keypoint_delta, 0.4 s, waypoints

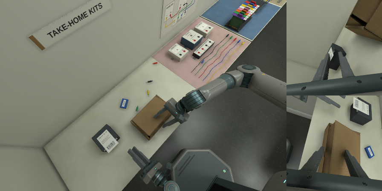R 61 751 185, -55 82 -16, -67 -31 67, 66. L -99 766 24, -73 17 66, 49 80 34, 28. Base. Camera 867, -5 90 42, 100 5 0

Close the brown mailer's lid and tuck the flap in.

R485513514555486446530534471 L461516494489496493510482514 B500500500
